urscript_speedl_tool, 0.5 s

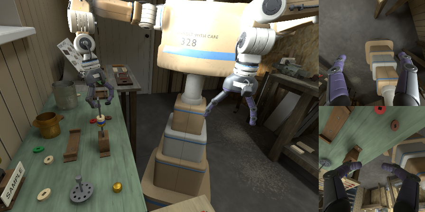R -200 322 569, 26 96 -12, 42 0 91, 43, tips 0 -30 130, 0 29 130. L 251 264 438, 0 100 0, -97 0 23, 126, tips 0 75 146, 0 -74 147. Base. Camera 454, 4 48 88, 100 -8 0

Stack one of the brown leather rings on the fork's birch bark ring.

speedl(in_tool([0.129, 0.119, 0.136, -0.17, 0.14, -0.65]), a=5) # right
rq_move(168) # right
set_thumb([0.000, 0.000, 0.000]) # right
set_index([0.000, 0.000, 0.000]) # right
speedl(in_tool([0.000, 0.000, 0.000, 0.00, 0.00, 0.00]), a=5) # left
rq_move(0) # left
set_thumb([0.000, 0.000, 0.000]) # left
set_index([0.000, 0.000, 0.000]) # left
set_base([0.000, 0.000, 0.000])
